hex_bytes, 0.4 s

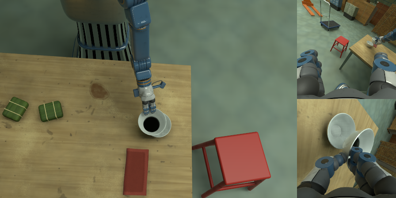R 71 1181 420, 18 77 -62, 22 -64 -73, 0, tips 0 -10 115, 15 11 120, -15 12 120. L 194 1003 1125, 45 33 -83, -73 -39 -56, 115, tips 0 72 116, 15 -71 117, -15 -71 117. Camera 1325, 6 93 36, 100 -6 0

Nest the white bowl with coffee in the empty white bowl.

9AF78B834800800800FFF800800800800800800800800800800800800800800800000800800800800800800800800800
